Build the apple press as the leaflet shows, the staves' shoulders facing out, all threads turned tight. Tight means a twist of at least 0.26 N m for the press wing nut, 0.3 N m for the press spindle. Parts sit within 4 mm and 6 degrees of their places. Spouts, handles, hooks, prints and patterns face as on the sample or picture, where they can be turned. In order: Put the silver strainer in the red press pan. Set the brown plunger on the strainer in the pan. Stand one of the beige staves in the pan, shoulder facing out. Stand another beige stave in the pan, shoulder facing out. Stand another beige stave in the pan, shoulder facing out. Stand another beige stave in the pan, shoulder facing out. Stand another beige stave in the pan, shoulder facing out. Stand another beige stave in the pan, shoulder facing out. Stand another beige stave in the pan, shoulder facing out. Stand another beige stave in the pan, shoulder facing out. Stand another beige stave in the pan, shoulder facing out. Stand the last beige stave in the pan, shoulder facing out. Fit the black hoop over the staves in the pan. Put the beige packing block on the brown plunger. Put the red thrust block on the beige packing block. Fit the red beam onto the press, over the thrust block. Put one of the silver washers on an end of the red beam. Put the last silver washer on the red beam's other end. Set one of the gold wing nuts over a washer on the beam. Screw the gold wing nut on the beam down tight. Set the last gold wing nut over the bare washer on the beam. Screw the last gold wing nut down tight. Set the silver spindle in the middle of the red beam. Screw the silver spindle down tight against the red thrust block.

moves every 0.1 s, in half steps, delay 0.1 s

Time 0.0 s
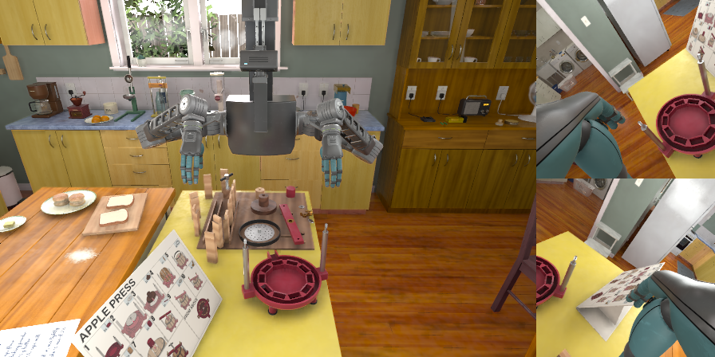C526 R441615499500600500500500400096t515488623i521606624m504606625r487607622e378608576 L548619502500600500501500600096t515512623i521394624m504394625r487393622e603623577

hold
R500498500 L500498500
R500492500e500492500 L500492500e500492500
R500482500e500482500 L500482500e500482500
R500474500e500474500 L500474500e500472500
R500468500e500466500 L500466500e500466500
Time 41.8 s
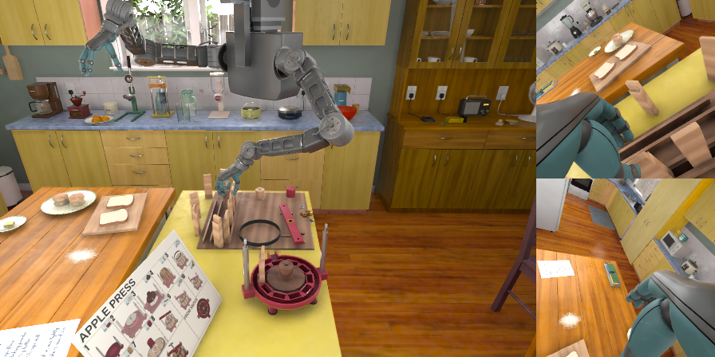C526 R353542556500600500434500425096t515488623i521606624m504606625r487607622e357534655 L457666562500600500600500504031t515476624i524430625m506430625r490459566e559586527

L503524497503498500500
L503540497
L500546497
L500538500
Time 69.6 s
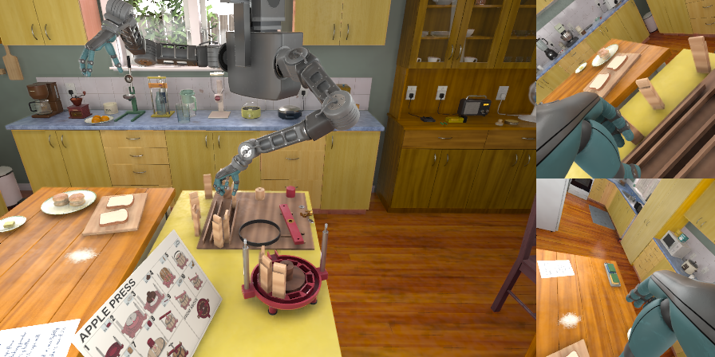C526 R353542556500600500434500425096t515488623i521606624m504606625r487607622e357534655 L457657548501600498596499473031t515476625i524430625m506430626r490460566e559567516

L447512610503546500500e401528487
L447512607500544500500e397530494
L449512608500542500500e394528503
L449512608501542501500e385524511
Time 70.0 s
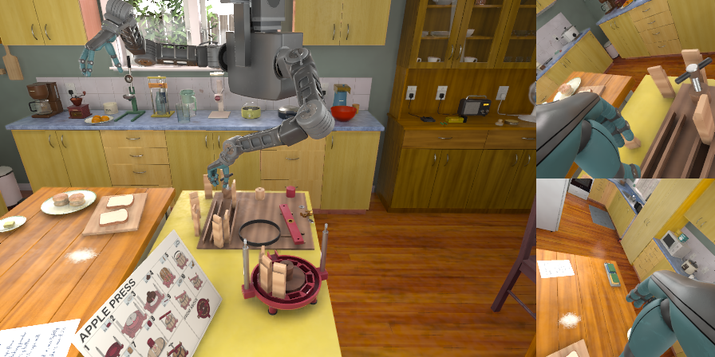C526 R353542556500600500434500425096t515488623i521606624m504606625r487607622e357534655 L446660571501600499582499443031t515476625i524430625m506430626r490460566e538574513

L447512607501544501500e379520519
L449512605500544500500
L449512605501542499500
L447512607501542499500
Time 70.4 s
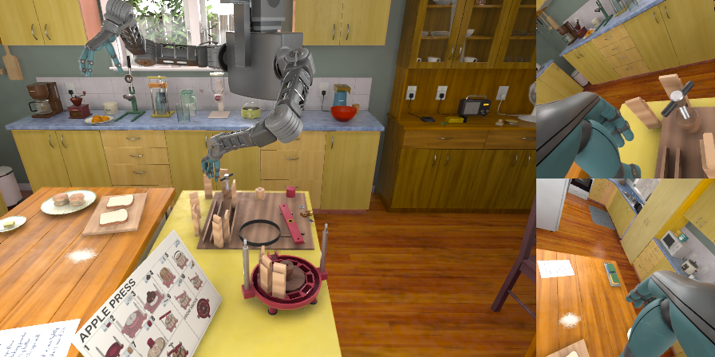C526 R353542556500600500434500425096t515488623i521606624m504606625r487607622e357534655 L435662594500600499559499420031t515476625i524430625m506430626r490460566e513578517

L447512607500544500500
L455516597501540501500
L463520580503532500500
L474520553500522500500
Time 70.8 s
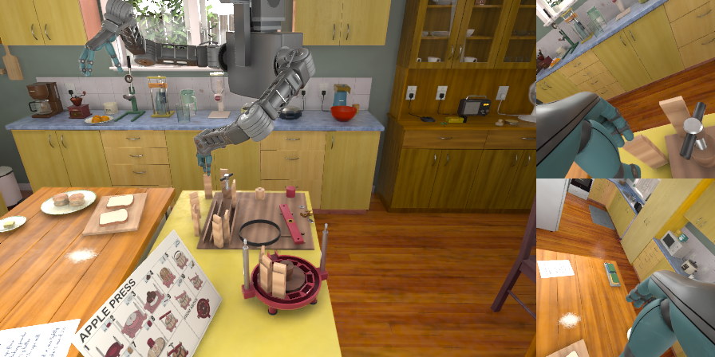C526 R353542556500600500434500425096t515488623i521606624m504606625r487607622e357534655 L425665616500600500533500405031t515476625i524430625m506430626r490460566e490582530

L483514531500512500500
L494508514500506500500
hold
hold
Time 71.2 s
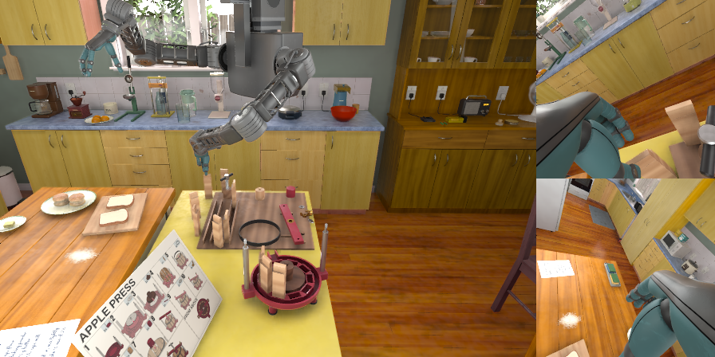C526 R353542556500600500434500425096t515488623i521606624m504606625r487607622e357534655 L422668622500600500524500403031t515476625i524430625m506430626r490460566e483585539

hold
L501512499
L504526499501500501500e504508504
L507540499
L504546499
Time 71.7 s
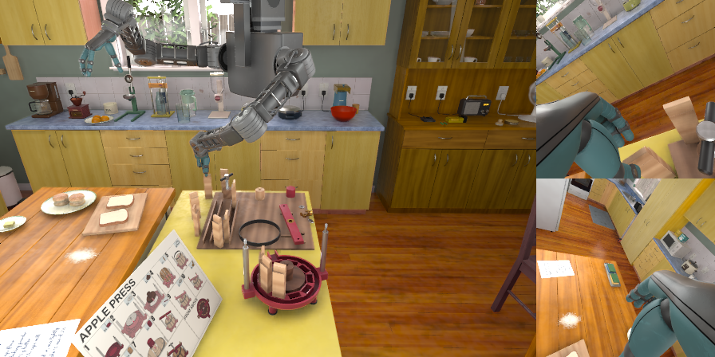C526 R353542556500600500434500425096t515488623i521606624m504606625r487607622e357534655 L422671622500600500524500403031t515476625i524430625m506430626r490460566e483586539

L503538500
L500524500
L499512499
hold
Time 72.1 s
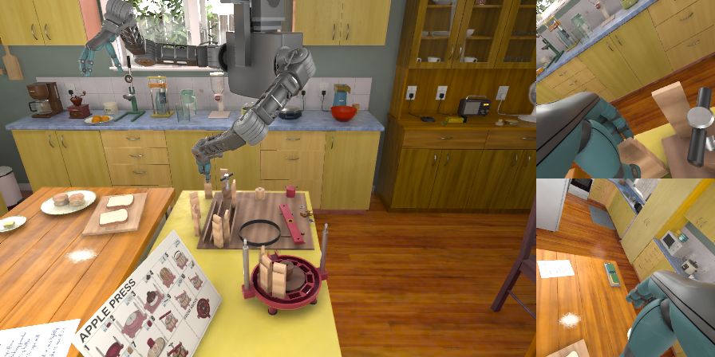C526 R353542556500600500434500425096t515488623i521606624m504606625r487607622e357534655 L423678622500600501524501403031t515476625i524430625m506430626r490460566e484590542

hold
hold
Lt500494500i500505500m500506500
hold
Lt500494500i500505500m500506500
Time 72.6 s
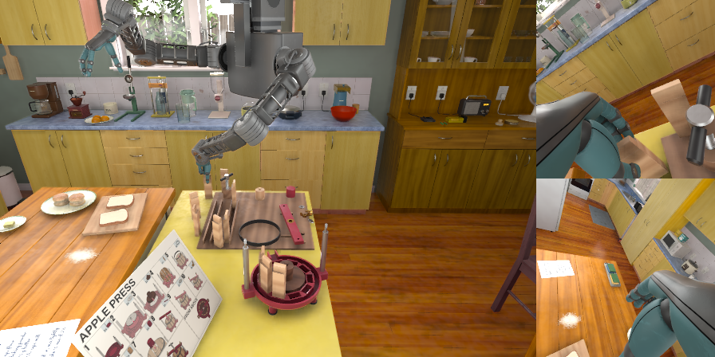C526 R353542556500600500434500425096t515488623i521606624m504606625r487607622e357534655 L423679622500600501524501403025t515473625i524433625m506433626r490460566e484590543

Lt500495500i500505500m500506500
Lt500496500i500505500m500506500
Lt500495500i500505500m500506500
Lt500498499i500501500m500502499
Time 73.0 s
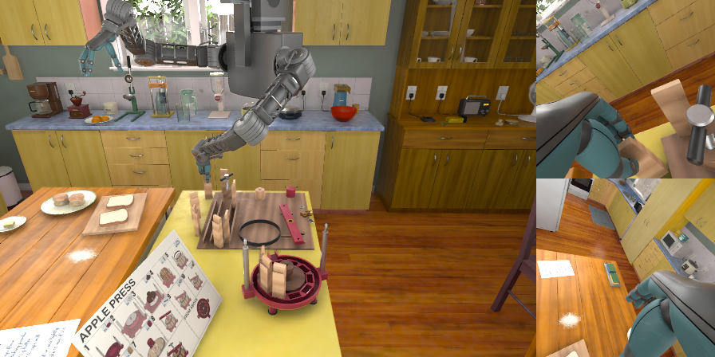C526 R353542556500600500434500425096t515488623i521606624m504606625r487607622e357534655 L423679622500600501524501403015t515469625i524438626m507439626r490460566e484590543

L500500500t501492498i499502499m500503498
Lt501486495i499504498m499506496r500500497
Lt501484495i499506498m499508497
L500496500i499507498r500500497
L501490499m500508497r500500497
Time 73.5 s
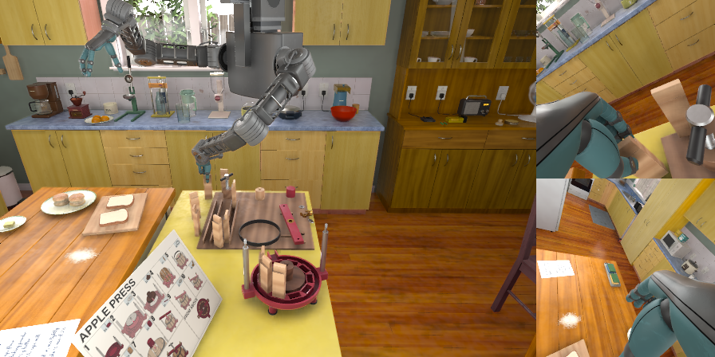C526 R353542556500600500434500425096t515488623i521606624m504606625r487607622e357534655 L423679622500600501524501403013t515467624i524438625m506440626r490460563e484590543

L507480487500498500500
L517468469501494501500r500500497
L529460447500492503500e535466438
L541454427500490503500m499508496r500499497e551458426
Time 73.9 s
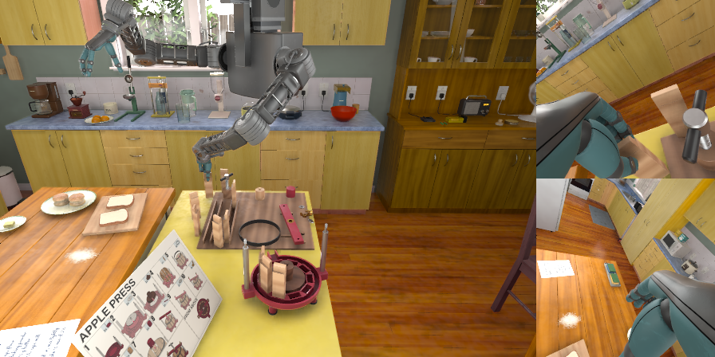C526 R353542556500600500434500425096t515488623i521606624m504606625r487607622e357534655 L425675619499600501526501403013t515467624i524439625m507440626r490460560e487588538

L548452414499488501500e568456423
L552454407499486501500e580454428
L551454406500488503500r500499499
L551456406500488503500
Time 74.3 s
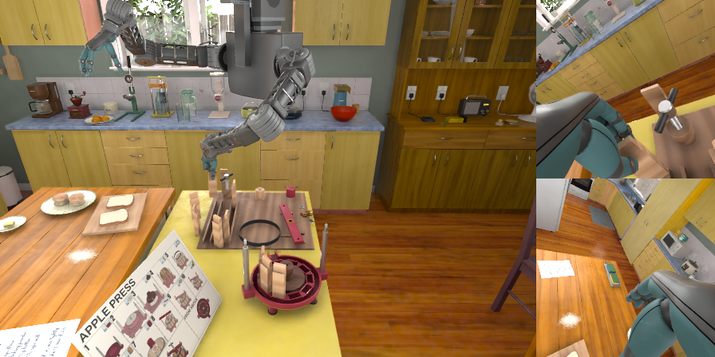C526 R353542556500600500434500425096t515488623i521606624m504606625r487607622e357534655 L434665601497600500534501406013t515467624i524439625m506440626r490459557e501578522

L552458407499488501500
L551458406499486501500r500499499
L551456406497486503500e597448470
L550458407497488503500e597448479
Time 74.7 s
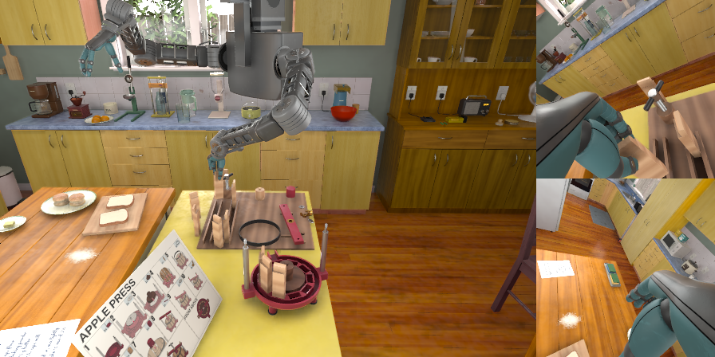C526 R353542556500600500434500425096t515488623i521606624m504606625r487607622e357534655 L445655581495600499543501410013t515467624i524439625m506440626r490458556e522568511

L550458407499488501500e601452489
L551458406499486501500e603458500
L552458405499486501500e600458509
L551460406499488501500e596462516
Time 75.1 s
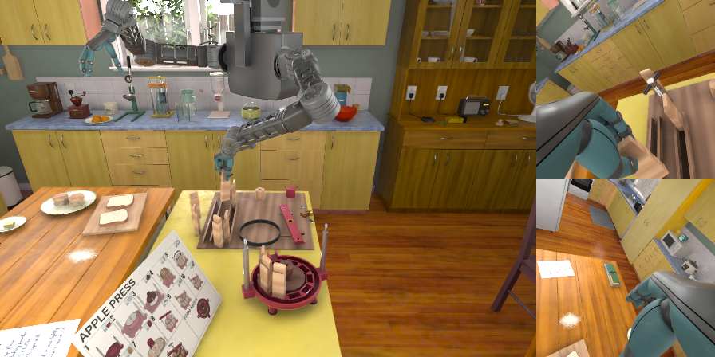C526 R353542556500600500434500425096t515488623i521606624m504606625r487607622e357534655 L456646560493600496552501415013t515467624i524439625m506440626r490457556e544558509

L551466406499488501500e587468521
L552478405497486503500e579476527
L552496399497486503500e567482526
L557514395499486501500e555488525
